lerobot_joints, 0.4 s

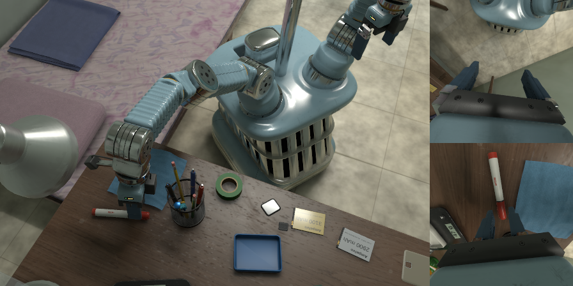R joints 69 30 54 31 -50 102 -104, 357 -717 46, 9 -16 -98, -83 53 -16, 32. L joints -66 19 -14 66 -8 111 50, 312 -26 176, 0 0 -100, 0 100 0, 94. Torso joints 233. Camera 754 -735 878, -47 26 -84, 50 87 0
{"right_j1.pos": 68.8, "right_j2.pos": 30.1, "right_j3.pos": 54.2, "right_j4.pos": 31.4, "right_j5.pos": -49.9, "right_j6.pos": 102.1, "right_j7.pos": -103.5, "right_grip.pos": 34, "left_j1.pos": -66.5, "left_j2.pos": 18.9, "left_j3.pos": -14.5, "left_j4.pos": 66.1, "left_j5.pos": -8.0, "left_j6.pos": 111.3, "left_j7.pos": 50.2, "left_grip.pos": 100, "t1.pos": 233.4}

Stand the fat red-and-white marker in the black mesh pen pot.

{"right_j1.pos": 74.1, "right_j2.pos": 28.8, "right_j3.pos": 55.1, "right_j4.pos": 40.7, "right_j5.pos": -47.1, "right_j6.pos": 95.8, "right_j7.pos": -100.5, "right_grip.pos": 34, "left_j1.pos": -66.5, "left_j2.pos": 18.9, "left_j3.pos": -14.5, "left_j4.pos": 66.1, "left_j5.pos": -8.0, "left_j6.pos": 111.3, "left_j7.pos": 50.2, "left_grip.pos": 100, "t1.pos": 233.4}
